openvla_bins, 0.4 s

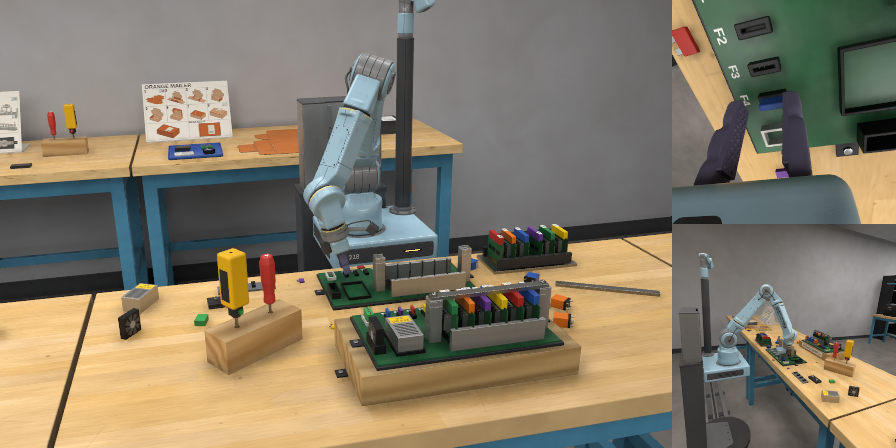R 25 110 1642, 27 89 37, 22 32 -92, 31. Base. Camera 686, -2 -94 -33

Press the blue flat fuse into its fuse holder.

128 124 123 128 128 128 109 128 128 128
